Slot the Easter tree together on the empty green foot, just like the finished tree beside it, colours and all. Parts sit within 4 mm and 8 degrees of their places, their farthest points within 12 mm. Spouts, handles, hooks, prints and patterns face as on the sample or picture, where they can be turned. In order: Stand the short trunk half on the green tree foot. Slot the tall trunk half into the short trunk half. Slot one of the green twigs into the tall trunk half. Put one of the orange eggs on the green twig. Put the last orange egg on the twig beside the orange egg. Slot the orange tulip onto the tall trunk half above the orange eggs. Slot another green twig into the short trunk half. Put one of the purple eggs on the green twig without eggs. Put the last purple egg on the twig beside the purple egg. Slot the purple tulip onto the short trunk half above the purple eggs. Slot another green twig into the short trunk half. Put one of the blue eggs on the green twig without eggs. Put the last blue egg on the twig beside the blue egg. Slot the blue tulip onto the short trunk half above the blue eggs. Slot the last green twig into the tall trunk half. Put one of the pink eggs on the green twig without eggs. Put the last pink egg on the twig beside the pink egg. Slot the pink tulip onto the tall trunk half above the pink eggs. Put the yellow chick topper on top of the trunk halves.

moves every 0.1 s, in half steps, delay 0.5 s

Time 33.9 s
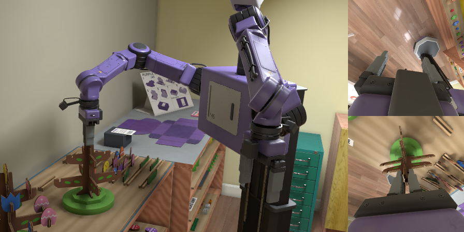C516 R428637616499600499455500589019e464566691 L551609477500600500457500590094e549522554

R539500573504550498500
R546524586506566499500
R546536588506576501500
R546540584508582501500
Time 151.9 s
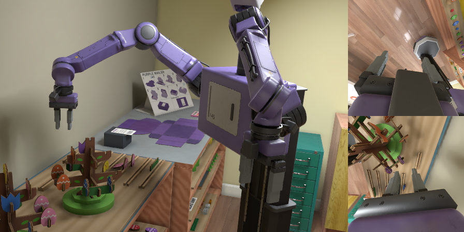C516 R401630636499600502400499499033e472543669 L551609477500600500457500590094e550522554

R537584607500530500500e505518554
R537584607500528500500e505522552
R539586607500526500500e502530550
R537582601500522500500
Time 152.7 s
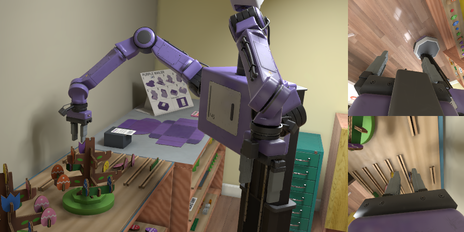C516 R408659680500600500409500542033e472550692 L551609477500600500457500590094e549522554

R505526514
hold
R500504500
R500500500
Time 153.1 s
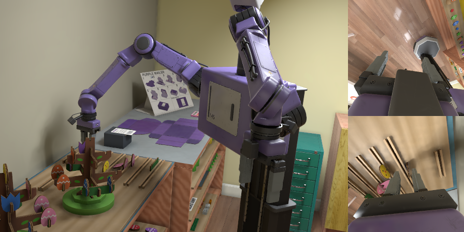C516 R414673697500600500414500552033e473557702 L551609477500600500457500590094e550522554

hold
hold
R498512498
R498524498502498500500
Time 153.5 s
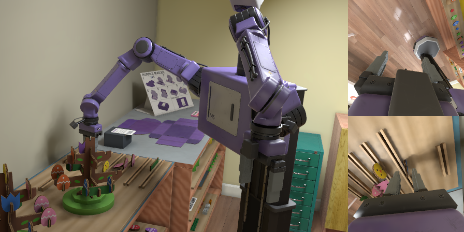C516 R415677700500600500415500553033e472561704 L551609477500600500457500590094e550522554

R498536498
R500538500e485526491
R500530500e489520493
R500520500e493512495
hold
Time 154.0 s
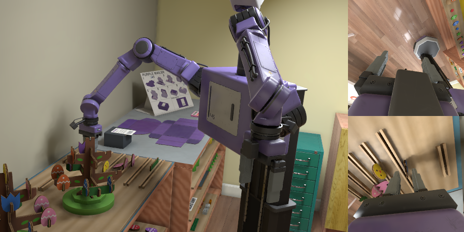C516 R415679700500600500415500553033e472561704 L551609477500600500457500590094e550522554

R500502500500500500468
R500500500
hold
hold
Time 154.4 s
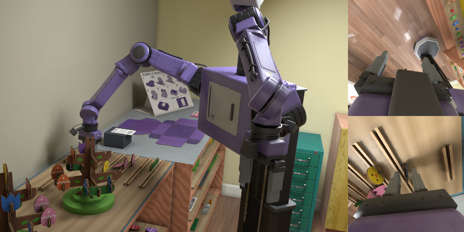C516 R415685700500600501415500552033e469566702 L551609477500600500457500590094e550522554

hold
hold
R500498500
R500484500
R502468498
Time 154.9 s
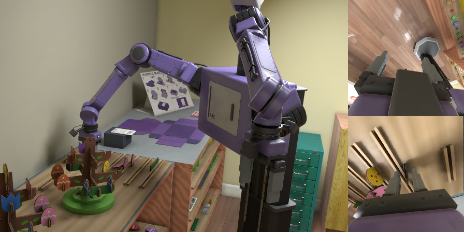C516 R415686700500600501415500553021e469567702 L551609477500600500457500590094e549522554

R509450489
R522438474500504500500
R542430448500506500500e526420480
R562426424500510500500e531406461
R574424409500512500500
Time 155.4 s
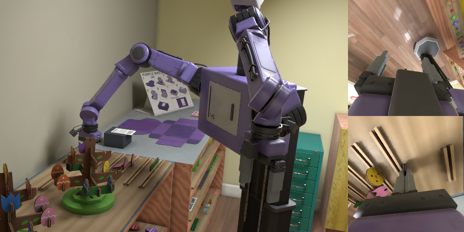C516 R415685700500600501415500552006e469566702 L551609477500600500457500590094e549522554

R580424403502516500500
R582424400502518498500
R582426402500518498500e555418437
R582426402500520498500
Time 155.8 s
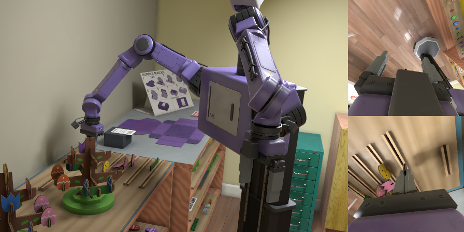C516 R418674696500600500416499554006e473556702 L551609477500600500457500590094e549522554

R580426403500522500500
R577426399500522500500
R573428393500522500500e571452462
R558432386500522500500e552468477
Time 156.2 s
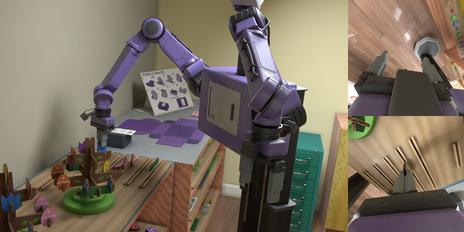C516 R433660678499600502421498562006e481538691 L551609477500600500457500590094e549522554

R542438378500522500500e527486490
R513448368500520500500e491504485
R484462363500518500500e459518471
R454476364500518500500e438532451
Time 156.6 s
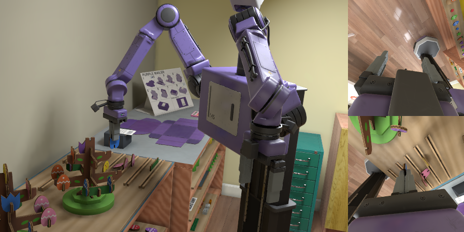C516 R447646660498600502431497572006e494524680 L551609477500600500457500590094e549522554

R436490369498516500500e434538430
R429498380498514500500e441542419
R432502391498510500500e451542418
R446508414498508500500
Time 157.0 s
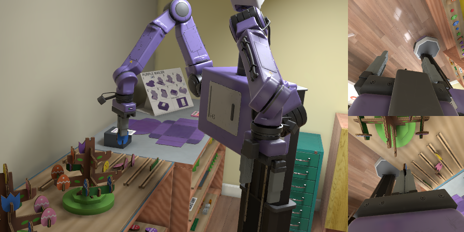C516 R456634638497600503441496581006e501520676 L551609477500600500457500590094e549522554

R460512437
R477516466
R491514485
R498510496
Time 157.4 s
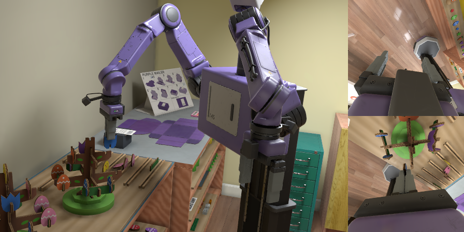C516 R446631614498600504450495587006e490526664 L551609477500600500457500590094e549522554

R500504498
hold
hold
R500508500500502502500
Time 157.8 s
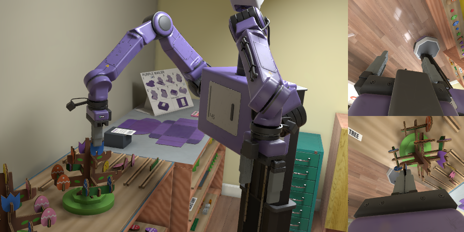C516 R438633601498600504453496588006e484533654 L551609477500600500457500590094e549522554

R498516500
R498520500
R498520500
R500518500
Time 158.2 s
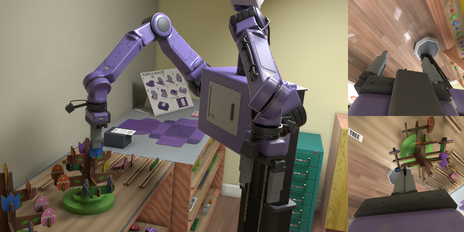C516 R437634601498600503453496588006e483533653 L551609477500600500457500590094e549522554

R500518502
R500520502
R500522502
R498522502
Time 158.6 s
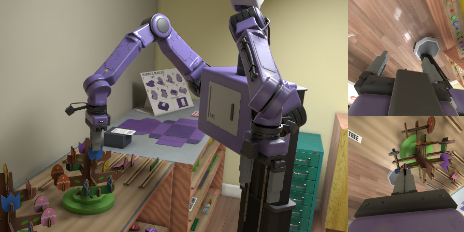C516 R437637601497600504454496589006e483534653 L551609477500600500457500590094e549522554

R496520504500500498500
R495520507498500496500
R493516509
R493514511496502496500
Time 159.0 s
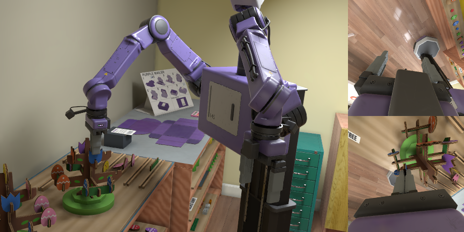C516 R437640601497600503454496589006e481535652 L551609477500600500457500590094e549522554

R495510510
R495510508
R497510506500500498500
R498506502
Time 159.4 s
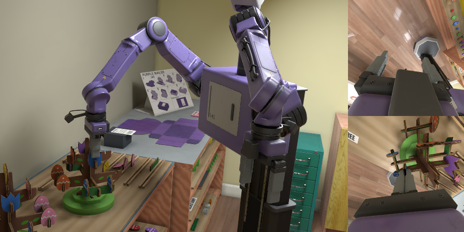C516 R436643601498600503454497589006e480537652 L551609477500600500457500590094e549522554

R500502500
hold
hold
hold
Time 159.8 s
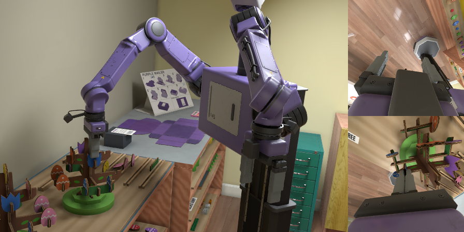C516 R436643602500600501455499589006e478538654 L552609477500600500457500590094e549522554

R500502500500500500518
hold
hold
hold
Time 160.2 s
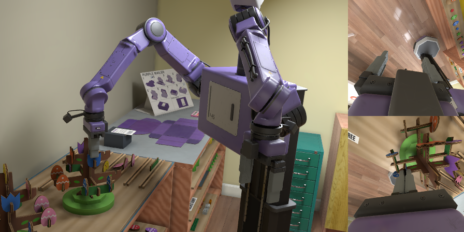C516 R435643602500600501455499589006e478538654 L551609477500600500457500590094e549522554

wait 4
R500496502
R500484502
R500466502e516482505
R502434502
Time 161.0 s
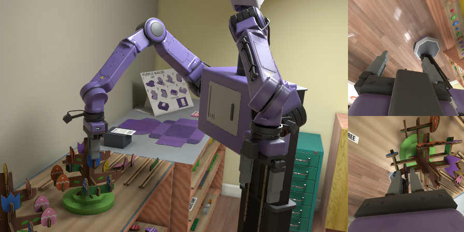C516 R435644602500600501455499589024e478538654 L551609477500600500457500590094e549522554

R505410508500498500500
R511412529498494500500
R516436551498492500500
R514468545e504490568
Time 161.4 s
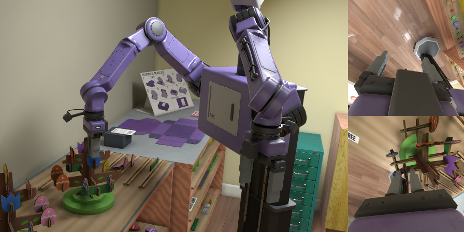C516 R435642603500600501455499589024e478538655 L551609477500600500457500590094e549522554

R506488524e472522569
Re450546569
Re447558565
Re449566559
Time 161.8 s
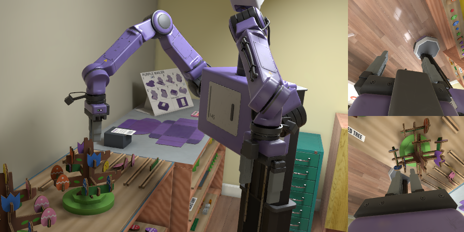C516 R437627606500600500453500588024e484531660 L551609476500600500457500590094e550522554

Re453570554
R500500502500500500500e456574548
Re459576540
Re465578533
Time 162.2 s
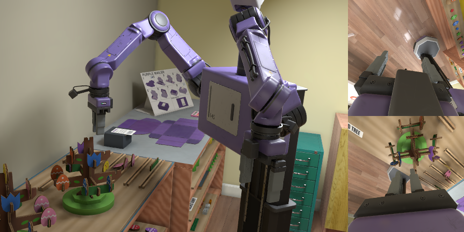C516 R438624610500600500451500587024e481533673 L551609477500600500457500590094e550522554

R498500498e470576527
Re474578520
Re477576516
Re479578510
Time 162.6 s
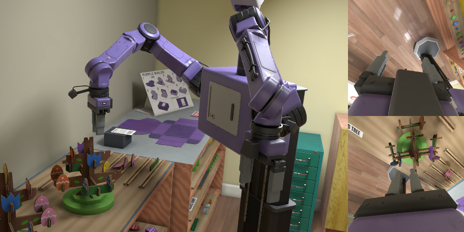C516 R438624610500600500451500587024e472546683 L551609477500600500457500590094e550522554

Re482574506
Re486570501
Re490570501
Re492572497
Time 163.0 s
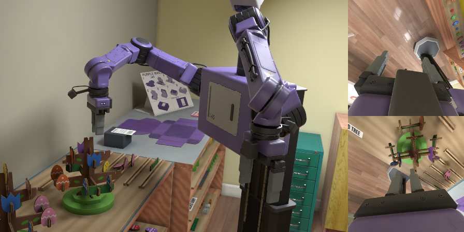C516 R438624610500600500451500587024e466560689 L551609477500600500457500590094e550522554

R502500504500500500508e494566497
R511512539500494500500e511546533
R524528586498486502500e534530585
R535544619496480502500
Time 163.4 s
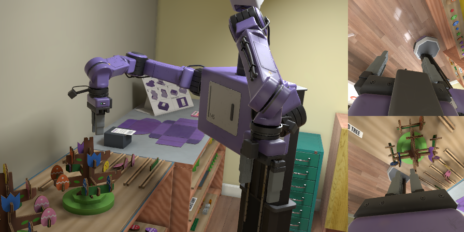C516 R438624610500600500451500587024e463574690 L551609477500600500457500590094e550522554

R539556629494476503500
R539564629494474501500
R539566625494472501500
R541566621496470502500
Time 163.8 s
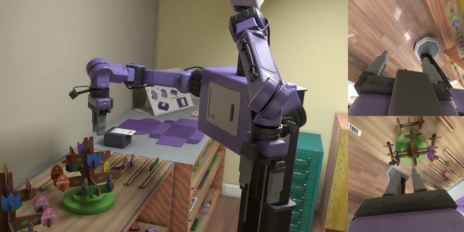C516 R439626614500600500449500586032e462586691 L551609476500600500457500590094e550522554

R545566621496468504500
R549566620494468505500
R555566620494468503500
R558566615494470503500e633448547
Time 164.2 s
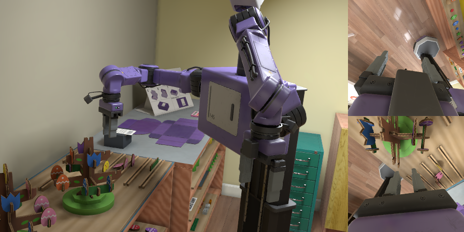C516 R445636638499600495436503577032e475589715 L551609477500600500457500590094e550522554

R564566613494470505500
R568564609496472504500
R574564606497472506500
R577564604496474504500
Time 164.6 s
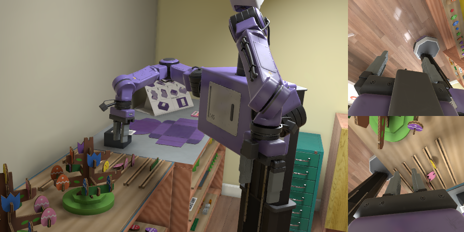C516 R454649661497600492422503562032e498585734 L551609477500600500457500590094e550522554

R579564603496476504500e585454487
R577562600496480504500e565454482
R573560596498484504500
R559554577498488502500
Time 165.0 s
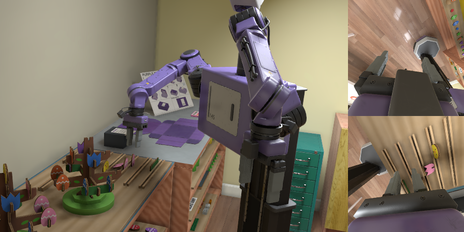C516 R466662683496599488411502545032e523575741 L551609477500600500457500590094e550522554

R545548558500492500500
R525536534500496500500
R509524515
hold
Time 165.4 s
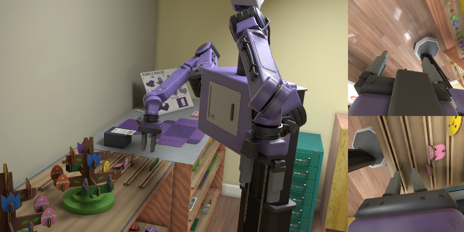C516 R480674702495599484405500532032e540567739 L551609477500600500457500590094e550522554

R500504498
hold
hold
hold
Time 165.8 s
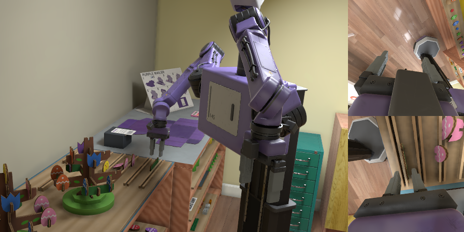C516 R488682712495598483404500527032e545566738 L551609477500600500457500590094e550522554

R500510502500498500500
R498520502
R498528502
R498532500
R498526500
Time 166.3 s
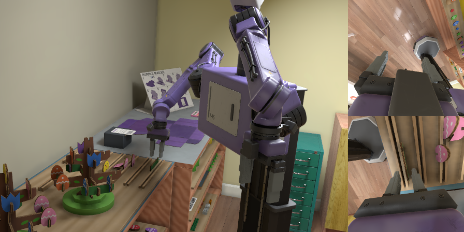C516 R488683712495598483404500527032e544567739 L551609477500600500457500590094e550522554

R500516500
hold
R502502500500500500468
hold
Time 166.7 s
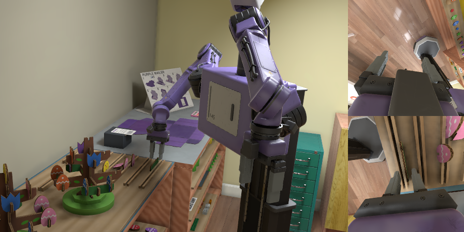C516 R488686712495598483403500526032e542568739 L551609477500600500457500590094e550522554

hold
hold
R500498500
R500486500
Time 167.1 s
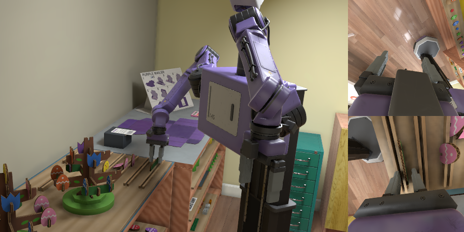C516 R488690712495598483403500526032e540570740 L551609477500600500457500590094e550522554

R498470498
R495454488500498500500
R488446473500494500500
R471446440500488500500
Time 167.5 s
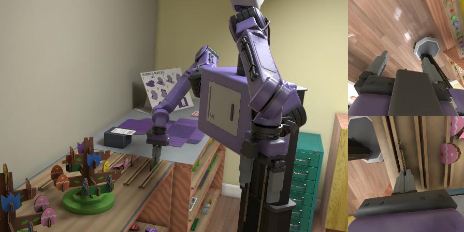C516 R488690712495598483403500526005e540571740 L551609477500600500457500590094e550522554

R456450410502482500500e456500506
R446454386502474500500e433514512
R443454378502468500500e417526511
R441454377500464500500e406540508
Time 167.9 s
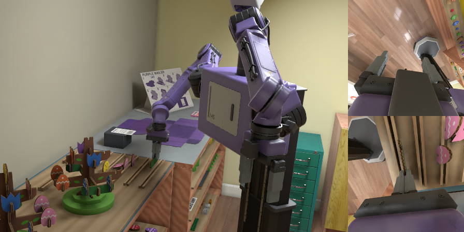C516 R487684711495598483403500525005e542568739 L551609477500600500457500590094e550522554

R443452378500462500500e394546499
R443452378500460500500
R443452378500458500500
R441454377500460498500
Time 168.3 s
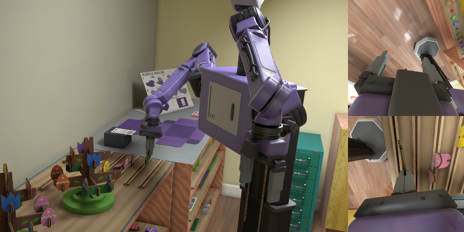C516 R479675694498599484401500512005e537567740 L551609477500600500457500590094e549522554

R441454379500462498500
R443454380498466500500
R446456386498470500500
R455466402498478500500
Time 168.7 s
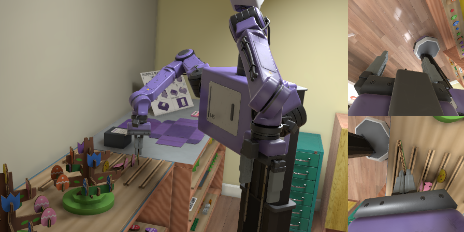C516 R468665671502599485401500487005e517575740 L551609477500600500457500590094e549522554

R465480421498486500500
R475506446498492500500
R483524467500494502500
R493530485
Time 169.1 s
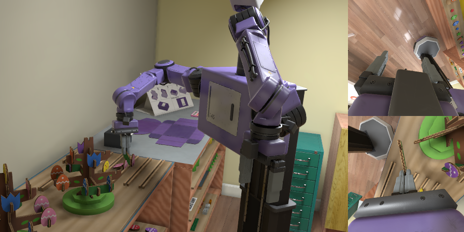C516 R458657648507599486407501464005e494587732 L551609477500600500457500590094e549522554

R499522494
R500512500
hold
hold
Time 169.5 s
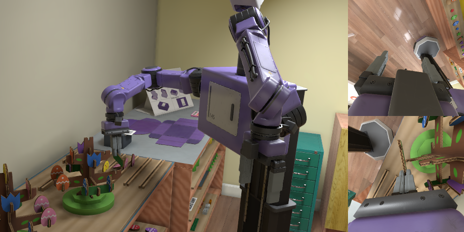C516 R451655634509599486411502455005e479593720 L551609477500600500457500590094e549522554

hold
R500508500498500500500
R498516502496500498500
R498520502
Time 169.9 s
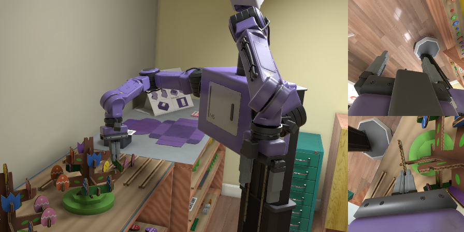C516 R451658633508599486411501454005e477594718 L551609477500600500457500590094e550522554

R498518502
R500516500
R502516500e502512500
R502514500
R500512500500502502500
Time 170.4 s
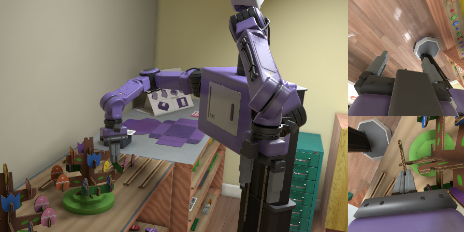C516 R450660633508599485411501454005e478595718 L551609477500600500457500590094e550522554

R498510500
hold
hold
hold
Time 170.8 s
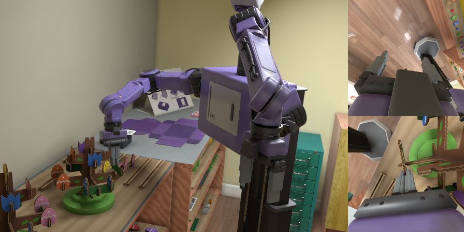C516 R450663633509598485411501454005e478596718 L551609477500600500457500590094e550522554

R500504500500500502500
R500508500498500504500
R500512500498500504500
R500516500
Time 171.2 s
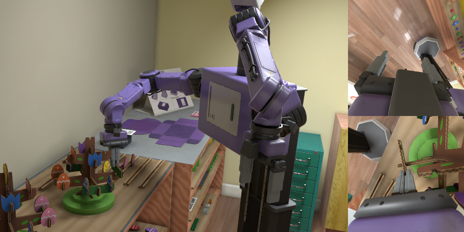C516 R450664633508598484411500455005e478597718 L551609477500600500457500590094e550522554

R500516500
R500516500
R498516500
R498516500
R498516498
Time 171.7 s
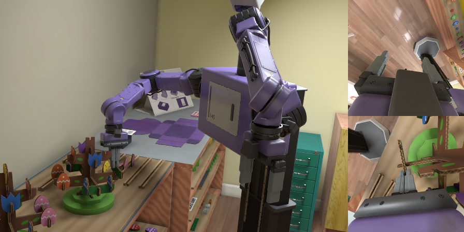C516 R450665633506598483411498455005e479597719 L551609477500600500457500590094e550522554

R498514498
hold
hold
R498504500
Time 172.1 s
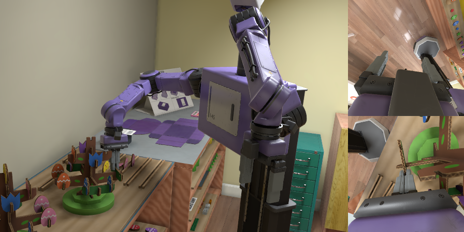C516 R450668633506598483411498454005e479597718 L551609477500600500457500590094e550522554

R498500500
hold
hold
hold
R498502500500500502513
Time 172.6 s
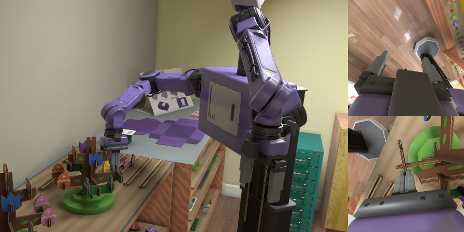C516 R450669633506598483411498454005e478598718 L551609477500600500457500590094e550522554

hold
hold
hold
R502496500
R502486500
